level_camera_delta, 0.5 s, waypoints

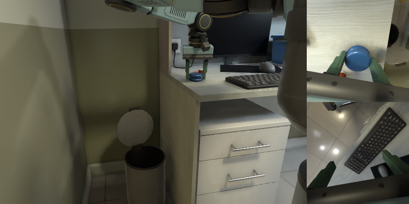R 534 -99 680, 0 100 0, -89 0 45, 110. L 168 169 817, 1 99 12, -99 -1 11, 54. Camera 871, -1 32 95, 100 2 0

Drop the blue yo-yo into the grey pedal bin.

L491447499500500500490
